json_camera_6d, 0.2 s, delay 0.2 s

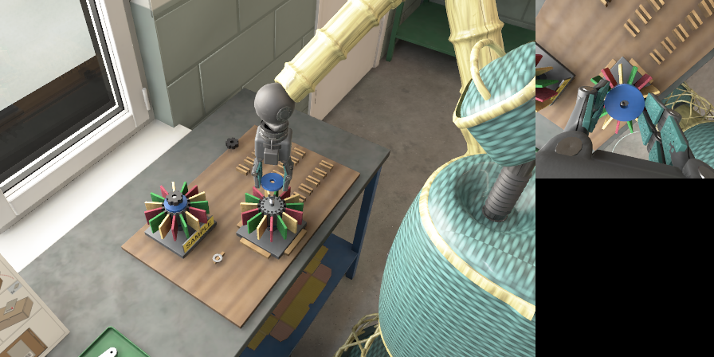R 12 -1 1185, -1 69 73, 99 11 -8, 56. Camera 1046, 0 -69 -73
{"arm": {"position": [0.012, -0.001, 1.185], "rotation": [0.134, -0.719, 0.681, 0.991, 0.106, -0.083], "gripper": 0.056}}

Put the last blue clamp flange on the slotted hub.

{"arm": {"position": [0.015, 0.001, 1.189], "rotation": [0.135, -0.722, 0.679, 0.991, 0.102, -0.088], "gripper": 0.052}}
